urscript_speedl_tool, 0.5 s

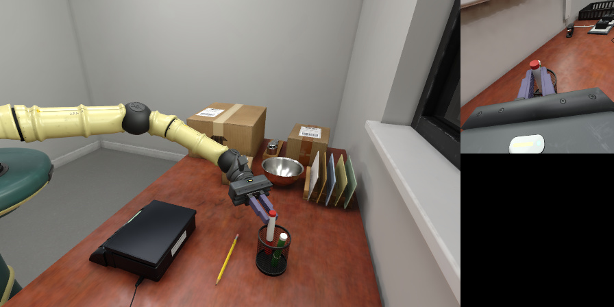R 105 390 471, 44 25 -86, -89 1 -46, 15. Camera 527, 1 42 91, 100 -2 0

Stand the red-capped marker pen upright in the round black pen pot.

speedl(in_tool([-0.029, 0.000, 0.008, 0.00, 0.00, 0.00]), a=5)
rq_move(255)
